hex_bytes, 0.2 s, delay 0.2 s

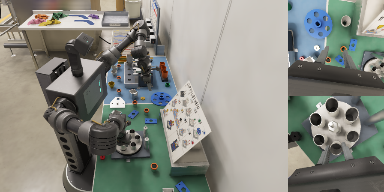R -97 983 726, 8 97 25, 95 0 -30, 37. L 71 852 1132, 25 97 -2, -5 0 -100, 46. Base. Camera 1869, 2 64 77, 100 -3 0

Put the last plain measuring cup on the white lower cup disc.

7F27FC844800800800C0A800800800800800800958800800800
